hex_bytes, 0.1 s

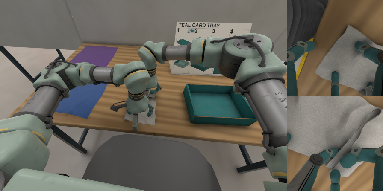R 21 462 392, -1 100 -8, 18 8 98, 10, tips 0 -1 148, 16 9 108, -17 10 109. L -25 462 267, 0 100 -5, -79 3 61, 88, tips 0 52 147, 45 -26 147, -45 -26 147. Base. Head 9 49. Camera 1279, 0 75 66, 100 0 0

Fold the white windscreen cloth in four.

8068348017E48097F6EE4800800800800800800800800800800800800800800800611800800800800800800800800800800800800800800
